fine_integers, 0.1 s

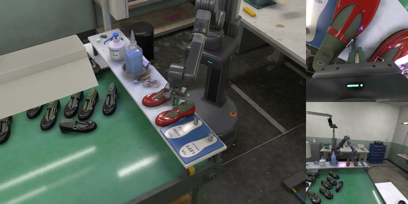R 644 92 32, -4 -1 -100, 19 -98 1, 9. Base. Camera 1737 717 1243, -59 -42 -69, -57 82 -1
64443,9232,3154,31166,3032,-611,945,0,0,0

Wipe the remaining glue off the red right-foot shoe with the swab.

64111,9811,3178,31228,3156,-560,0,-5,-10,2
